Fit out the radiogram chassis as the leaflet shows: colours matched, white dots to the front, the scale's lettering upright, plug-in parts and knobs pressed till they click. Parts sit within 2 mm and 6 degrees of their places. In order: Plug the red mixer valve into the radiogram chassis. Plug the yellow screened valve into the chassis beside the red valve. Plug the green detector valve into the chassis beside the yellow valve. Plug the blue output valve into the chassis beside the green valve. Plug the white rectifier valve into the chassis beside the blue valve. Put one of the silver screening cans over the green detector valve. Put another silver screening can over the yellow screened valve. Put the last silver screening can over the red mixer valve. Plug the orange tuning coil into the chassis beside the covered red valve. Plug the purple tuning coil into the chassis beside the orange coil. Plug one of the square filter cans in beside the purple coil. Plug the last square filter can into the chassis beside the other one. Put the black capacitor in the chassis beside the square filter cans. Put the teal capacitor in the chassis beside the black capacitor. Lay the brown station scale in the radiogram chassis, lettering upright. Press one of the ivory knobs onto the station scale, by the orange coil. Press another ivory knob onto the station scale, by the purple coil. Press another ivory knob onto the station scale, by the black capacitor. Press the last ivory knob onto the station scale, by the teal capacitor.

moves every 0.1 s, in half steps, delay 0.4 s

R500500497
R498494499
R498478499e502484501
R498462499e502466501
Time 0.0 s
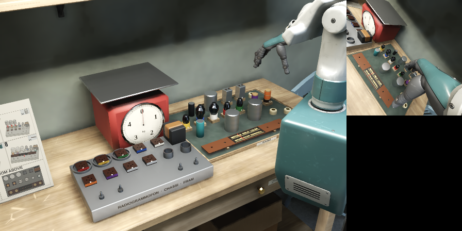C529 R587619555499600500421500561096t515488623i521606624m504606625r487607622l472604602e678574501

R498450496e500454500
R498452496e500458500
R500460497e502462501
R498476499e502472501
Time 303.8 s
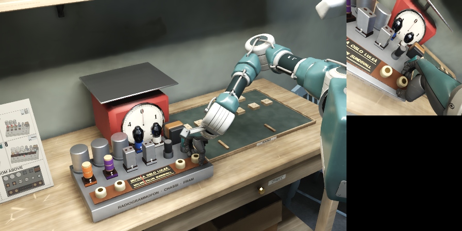C529 R515672495502600502453499588044t515517624i524575625m506576625r490541560l478540555e572599535

R483424446r500499501e458458477
R478434431
R478442424r500500501e437456458
R480448428e440436448
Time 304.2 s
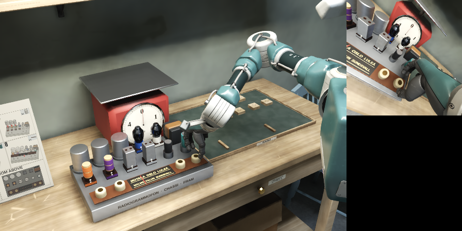C529 R514664494502600502453499588043t515517624i524576625m506576625r490541565l479539559e573595535

R485456442e456434453
R490468459e473454468
R496484479
R501494491
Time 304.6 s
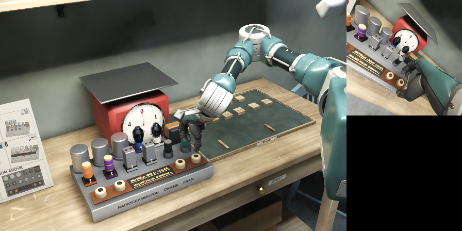C529 R510650482502600502453499588043t515517624i524576625m506576625r490540566l479539559e562587528

hold
hold
hold
hold
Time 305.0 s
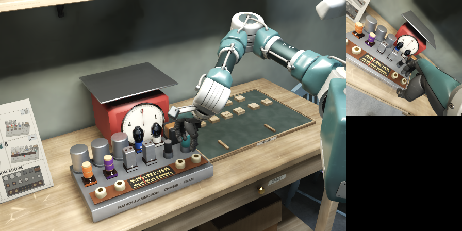C529 R508643473502600502453499588043t515517624i524576625m506576625r490540566l479539560e555577521

hold
hold
hold
hold
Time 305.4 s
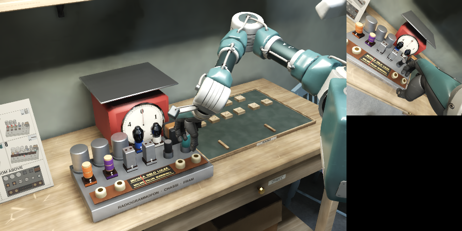C529 R508643473502600502453499588043t515517624i524576625m506576625r490540566l479539560e555577521

hold
hold
hold
hold
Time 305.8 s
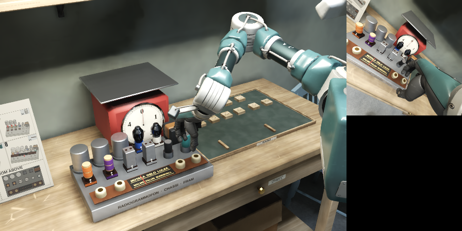C529 R508643473502600502453499588043t515517624i524576625m506576625r490540566l479539560e555577521

done
